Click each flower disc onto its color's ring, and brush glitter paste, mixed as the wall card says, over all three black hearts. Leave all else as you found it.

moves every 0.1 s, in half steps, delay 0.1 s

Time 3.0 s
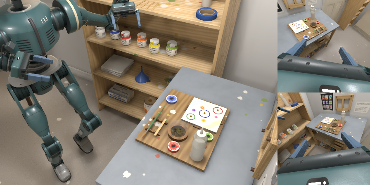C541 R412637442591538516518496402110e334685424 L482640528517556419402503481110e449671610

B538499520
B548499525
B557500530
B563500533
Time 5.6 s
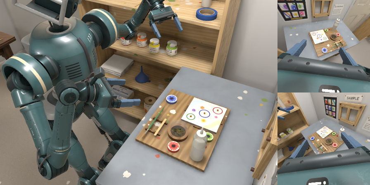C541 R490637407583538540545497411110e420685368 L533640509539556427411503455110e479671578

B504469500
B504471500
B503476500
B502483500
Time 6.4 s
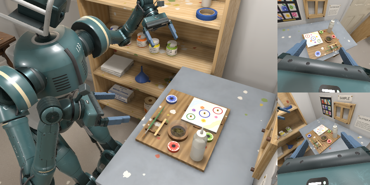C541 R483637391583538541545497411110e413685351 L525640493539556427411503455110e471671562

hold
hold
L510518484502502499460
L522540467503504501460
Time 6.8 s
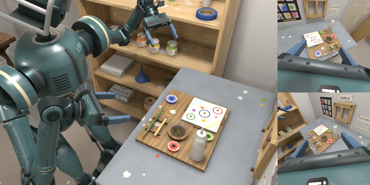C541 R483637391583538540545497411110e413685352 L526640493539556427411503455110e472671562

L534558452503504501460
L539568443504504500500
L542576440504506500500
L543576437504506500500
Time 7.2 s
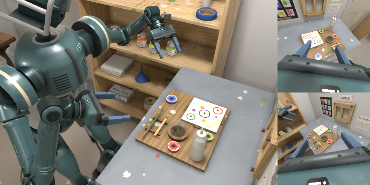C541 R483637391583538540545497411110e413685352 L532653482536558427409504458075e472670562

L545576438504506500500
L543572437506506499500
L539564443506508499500e547448501
L536556447506508499500e554434500
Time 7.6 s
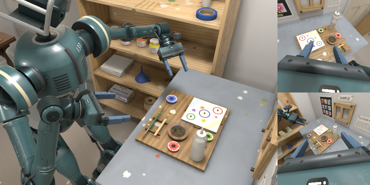C541 R483637391583538540545497411110e413685352 L541668469532561427407505463067e478665563

L534552452507510501500e557452485
L532548456509512500500e552500466
L532542456509512500500e546540449
L533544448512516501500
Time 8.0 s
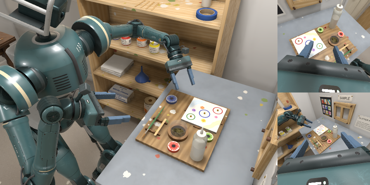C541 R483637391583538540545497411110e413685352 L548679459526565429405507471067e489657559

L537550439516524501500
L542552431521530503500
L543550428526534503500
L542546431528536502500
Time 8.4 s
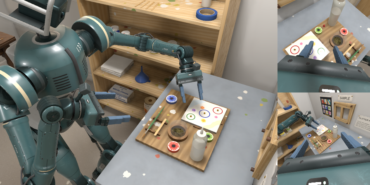C541 R483637391583538540545497411110e413685352 L556689446513574434401508489067e501668541

L543542432528538502500
L543538434530540501500
L543536437528538502500
L537532444525534501500
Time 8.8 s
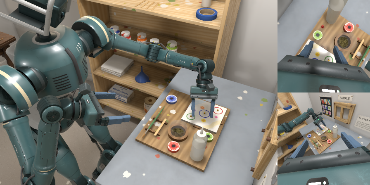C541 R483637391583538540545497411110e413685352 L565698432495587450402506519067e514667514

L532526456521528501500
L524520468518520500500
L515514481511512499500
L509508491504506500500
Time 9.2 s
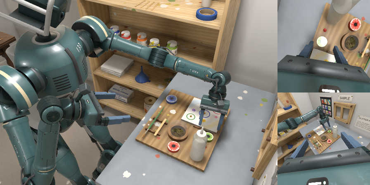C541 R483637391583538540545497411110e413685352 L571703423486593465408500538067e518657489

L505504497502502499500
hold
L500500500
hold
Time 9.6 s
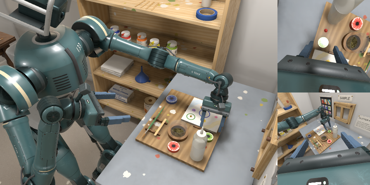C541 R483637391583538540545497411110e413685352 L572704422486593467408500540067e518654484

hold
L498518496
L496534491
L495546489
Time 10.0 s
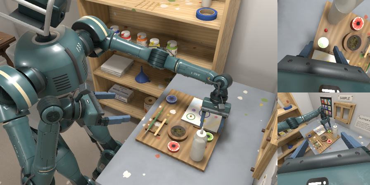C541 R483637391583538540545497411110e413685352 L571706422486593467408500540067e518655484

L496546491
L498542496
L499532498
L502518499
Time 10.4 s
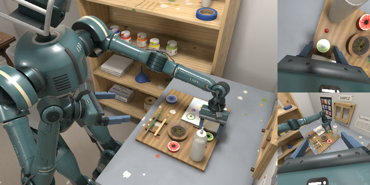C541 R483637391583538540545497411110e413685352 L571715420486593467408500540067e516657480

hold
hold
hold
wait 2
L500500500500500500470
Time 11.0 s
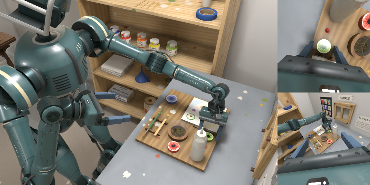C541 R483637391583538540545497411110e413685352 L571717420486593467408500540067e516657479

hold
hold
hold
hold
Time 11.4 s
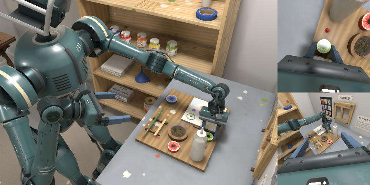C541 R483637391583538540545497411110e413685352 L571717420486593467408500540045e516657479

hold
L500486500
L500462500
L496448506500492500500
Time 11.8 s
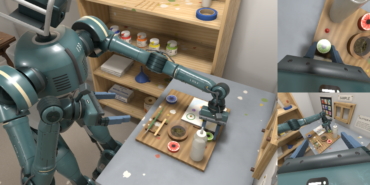C541 R483637391583538541545497411110e413685352 L571715420486593467408500540045e516657479

L490452516500480500500
L482470527500466500500
L477486531498456501500e491544582
L472498534498450501500
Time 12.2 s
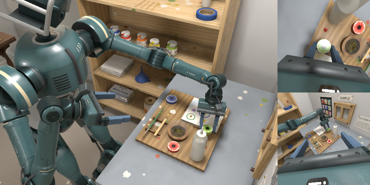C541 R483637391583538541545497411110e413685352 L568706424493593465403501523045e518660492

L471500536501450502500
L471500536501450502500
L473500536500448500500
L472500538500448500500
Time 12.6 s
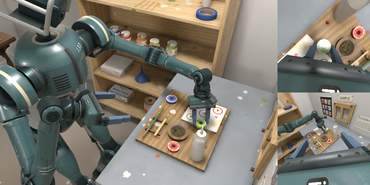C541 R483637391583538541545497411110e413685352 L562706431505593464401500486045e514668508

L472500538501448502500
L473500540501448502500
L473502540500448500500
L471502541500448500500e476516538
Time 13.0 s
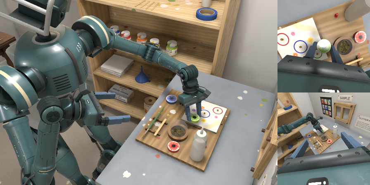C541 R483637391583538541545497411110e413685352 L556706440518593468413500451045e510671519

L470500539500448500500
L473500540501448502500
L473500540501448502500
L474500537500454500500
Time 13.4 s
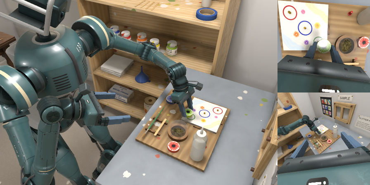C541 R483637391583538541545497411110e413685352 L550706448528593477437500422045e506673527

L478500528500464500500
L485502519501476502500
L492502511501486502500
L496500506500494500500
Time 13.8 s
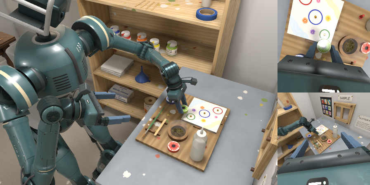C541 R483637391583538541545497411110e413685352 L546706454533593484457499410045e503674531

hold
L500500500
hold
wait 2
L514504493
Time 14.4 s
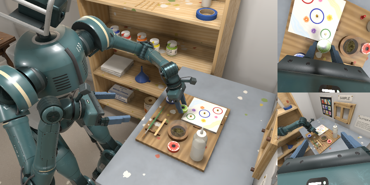C541 R483637391583538540545497411110e413685352 L546706454533593484458499409045e503674531

L531510485
L543516479
L545518478
L532518484
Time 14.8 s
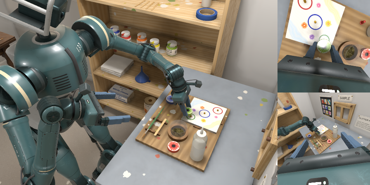C541 R483637391583538540545497411110e413685352 L553709451533593484458499409045e505675527

L514518493
L504518498
L498516501
L500514500
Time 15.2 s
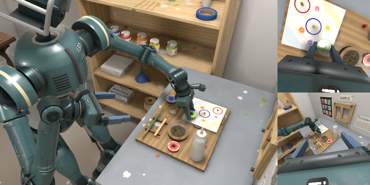C541 R483637391583538540545497411110e413685352 L556713449533593484458499409045e505676524

L500512500
hold
hold
L500510500501500502533
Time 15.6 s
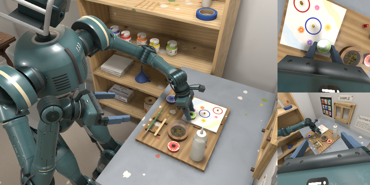C541 R483637391583538540545497411110e413685352 L556713449534593484458499409045e505676524

hold
L500504500
hold
hold
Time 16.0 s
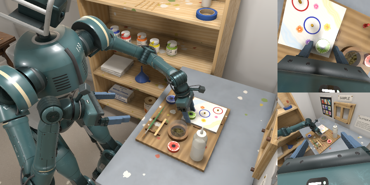C541 R483637391583538540545497411110e413685352 L556714449533593484458499409073e505677524

hold
L501500502
L499482503501498502500
L494460510
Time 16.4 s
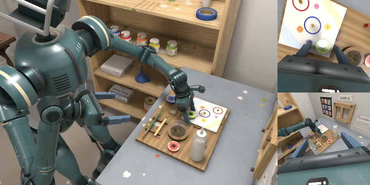C541 R483637391583538541545497411110e413685352 L556714449533593484458500409078e505677524

L478456533500492500500
L458472560501488502500
L445486578501484502500
L440488583501482502500
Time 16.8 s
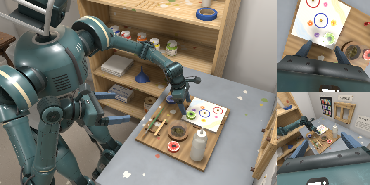C541 R483637391583538541545497411110e413685352 L550707458533593487464500407078e504674530

L438490584502482504500
L442492582502484504500
L453494568502486504500
L466494550501490502500
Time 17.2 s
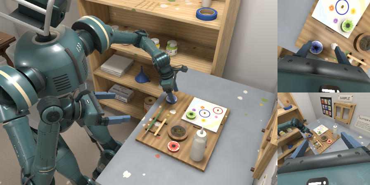C541 R483637391583538541545497411110e413685352 L537705475533594492476500403078e496666548

L479496530501494502500
L488498517
hold
L499500503
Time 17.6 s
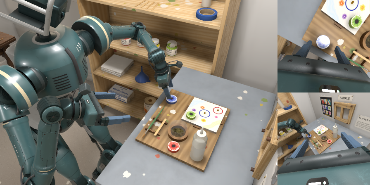C541 R483637391583538541545497411110e413685352 L533704481532594493479500402078e493658556

hold
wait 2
L504518498
L510536497498498501500
L513546498
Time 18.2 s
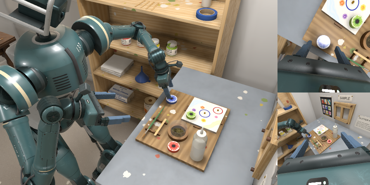C541 R483637391583538540545497411110e413685352 L534705481532594493479500402078e493659556

L511544499
L504540500
L502532499
L500520500
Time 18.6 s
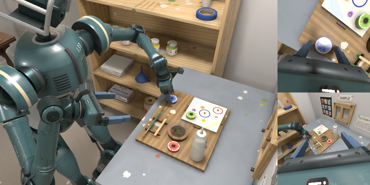C541 R483637391583538540545497411110e413685352 L536714481532595493480499402078e491663555

hold
hold
hold
L500498500500500500471
hold
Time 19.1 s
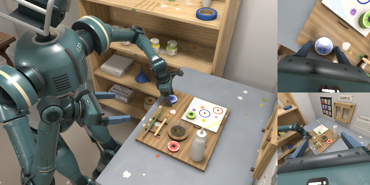C541 R483637391583538540545497411110e413685352 L536717481532595493480499402078e491664555

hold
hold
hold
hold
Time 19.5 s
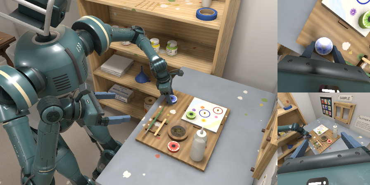C541 R483637391583538540545497411110e413685352 L536717481532595493480499402057e491664555

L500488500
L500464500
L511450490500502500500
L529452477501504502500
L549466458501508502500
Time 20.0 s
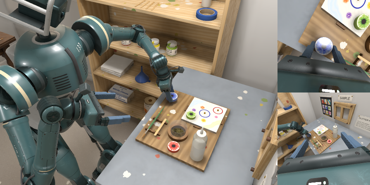C541 R483637391583538540545497411110e413685352 L536711480532594492480499402057e492662554

L564484444500510500500
L573498435499512498500
L574500433499512498500
L567500441499510498500
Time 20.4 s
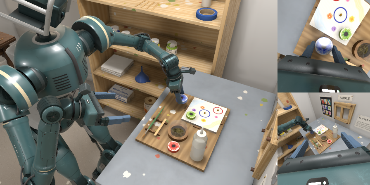C541 R483637391583538540545497411110e413685352 L549706469531595491473499404057e500669541

L553500454500508500500
L536500469500506500500
L521500483
L510500493499502498500
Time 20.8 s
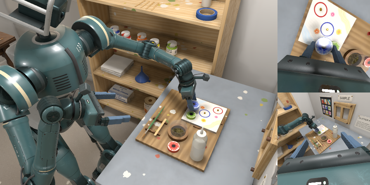C541 R483637391583538540545497411110e413685352 L560706459530595489467499405057e506672528

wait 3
L500500500
hold
hold
L517504494
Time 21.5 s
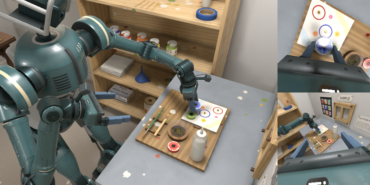C541 R483637391583538540545497411110e413685352 L561706458531594488467499406057e507672527

L534510488
L552514483
L556516482
L541518489
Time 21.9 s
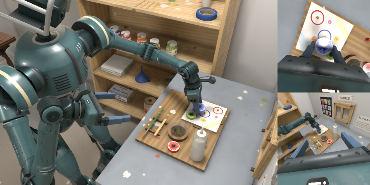C541 R483637391583538540545497411110e413685352 L568708456530595488467499406057e509672522

L520520495
L505518497
L500516500
L500514500
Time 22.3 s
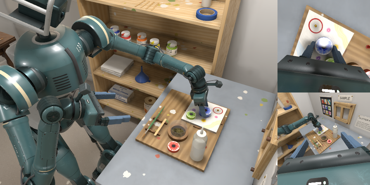C541 R483637391583538540545497411110e413685352 L573712454531594488467499406057e510672518

L500514500
hold
hold
hold
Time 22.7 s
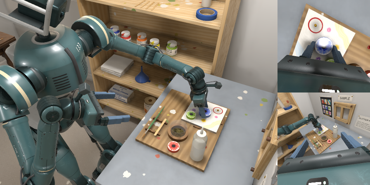C541 R483637391583538540545497411110e413685352 L573713454531594488467499406057e509672518

L498510501501500502515
hold
hold
hold
L501490502
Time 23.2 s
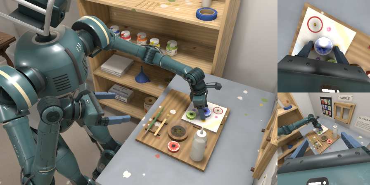C541 R483637391583538540545497411110e413685352 L573714454531594488467499406072e509673518

L500466500500502500500
L496448491499512498500e506490499
L482446477499530498500
L472456465497544499500
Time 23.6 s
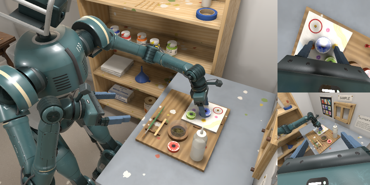C541 R483637391583538540545497411110e413685352 L573708454531594488464500407072e510671518

L466462459499550498500
L455472449500552500500
L445480438498552501500
L438486428497552499500
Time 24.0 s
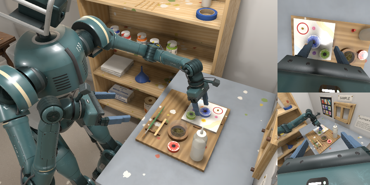C541 R483637391583538540545497411110e413685352 L565700445526594478435500424072e511669518

L434492425497552499500
L431494423497552499500
L431494423497550499500
L433498426499550498500
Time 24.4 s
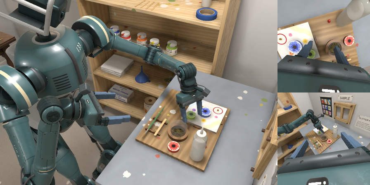C541 R483637391583538540545497411110e413685352 L551698430516593468411499454072e512670512

L436504433500552500500
L445512442498552501500
L455522453497550499500
L465526466497546499500
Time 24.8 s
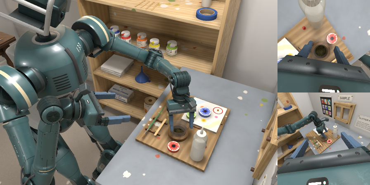C541 R483637391583538540545497411110e413685352 L538699416504593464400500490072e513670503

L477522476498536501500e494510478
L486516485500524500500
L491510491500514500500
L496504497
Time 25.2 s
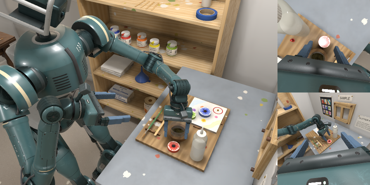C541 R483637391583538540545497411110e413685352 L532703410494593464401501517072e512672499

L500502500500502500500
hold
L500500500
hold
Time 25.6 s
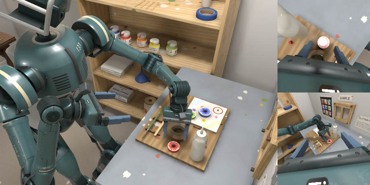C541 R483637391583538540545497411110e413685352 L532704410493593464402501520072e512672498

hold
L497516495
L497534490498500501500
L497546488
L498544492
L497540495
